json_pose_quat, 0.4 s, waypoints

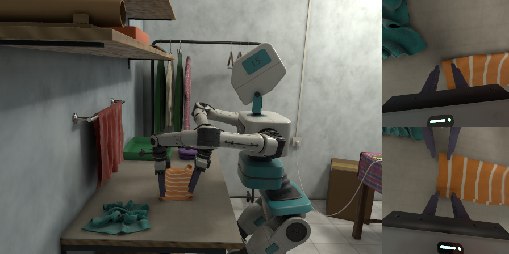R 385 113 773, 29 -5 -96, 1 -100 6, 38. L 517 145 760, -7 -6 -100, 4 -100 6, 38. Base. Camera 398 1457 1349, 0 -98 -20, -100 0 3
{"right": {"position": [0.385, 0.113, 0.773], "rotation": [0.029, 0.989, 0.007, 0.147], "gripper": 0.038}, "left": {"position": [0.517, 0.145, 0.760], "rotation": [0.029, 0.999, 0.018, -0.036], "gripper": 0.038}, "base": [0.000, 0.000, 0.000]}

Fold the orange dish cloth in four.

{"right": {"position": [0.387, 0.136, 0.742], "rotation": [0.028, 0.989, 0.012, 0.147]}, "left": {"position": [0.516, 0.144, 0.740], "rotation": [0.029, 0.999, 0.017, -0.034]}}
